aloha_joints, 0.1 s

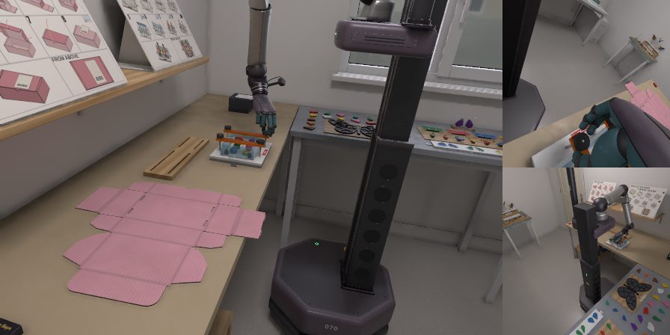R joints -6 86 -19 92 -111 -55 -9, 355 10 865, 0 0 -100, -54 84 0, 32, tips 15 23 124, 23 70 126, 6 70 125, -10 40 66, -21 39 60. Torso joints 965. Base. Camera 188 1274 1294, 15 -90 -42, -98 -20 7
[-0.105, 1.506, -0.340, 1.611, -1.937, -0.966, -0.165, 0.33, 0.015, 0.023, 0.124, 0.023, 0.070, 0.126, 0.006, 0.070, 0.125, -0.010, 0.040, 0.066, -0.021, 0.039, 0.060, 0.965, 0.000, 0.000, 0.000]

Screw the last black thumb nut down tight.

[-0.094, 1.506, -0.335, 1.616, -1.919, -0.962, -0.158, 0.24, 0.015, 0.028, 0.124, 0.023, 0.064, 0.126, 0.006, 0.067, 0.125, -0.010, 0.040, 0.066, -0.021, 0.039, 0.060, 0.965, 0.000, 0.000, 0.000]
